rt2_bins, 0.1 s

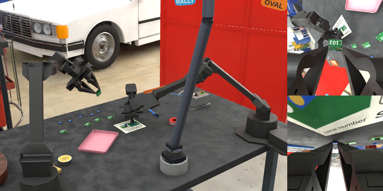R 471 -45 18, 77 -25 -58, 31 95 1, 9. L 447 126 181, -21 -71 -67, 49 52 -70, 29. Camera -1039 641 783, 83 -42 -38, -45 -89 -1

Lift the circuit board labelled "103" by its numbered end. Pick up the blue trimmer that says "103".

0 129 127 127 128 132 128 255 128 128 128 128 128 128 163
